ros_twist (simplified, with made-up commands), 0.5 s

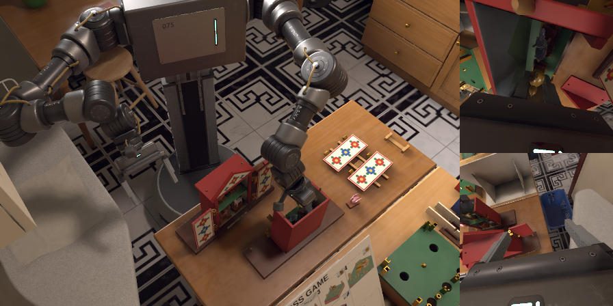R 542 -205 341, 66 24 -71, 34 -94 0, 110. L 618 223 159, 14 31 -94, -90 -35 -25, 26. Base. Camera 1151 -151 1314, -56 15 -82, 27 96 -1

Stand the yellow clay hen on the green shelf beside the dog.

right_twist: {linear: {x: 0.000, y: 0.000, z: 0.000}, angular: {x: 0.00, y: 0.00, z: 0.00}}
right_gripper: {position: 0.110}
left_twist: {linear: {x: 0.005, y: 0.013, z: -0.010}, angular: {x: -0.24, y: 0.09, z: 0.02}}
left_gripper: {position: 0.020}
cmd_vel: {linear: {x: 0.000, y: 0.000}, angular: {z: 0.000}}
